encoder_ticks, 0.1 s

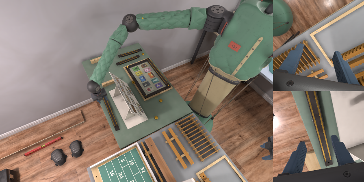R joints 84 56 -115 68 105 -68 -57, 813 -617 171, -14 7 -99, -89 43 16, 49. L joints 20 78 -32 134 73 -89 -17, 503 409 334, 0 0 -100, 92 39 0, 58. Torso joints 944. Base. Camera 1136 1 1267, -43 -36 -83, -65 76 1
3001,2685,737,2817,3240,1277,1400,49,2276,2935,1679,3577,2884,1032,1854,58,944,0,0,2048

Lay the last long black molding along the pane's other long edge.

2963,2664,726,2790,3248,1320,1389,49,2277,2935,1679,3576,2884,1031,1854,58,944,0,0,2048
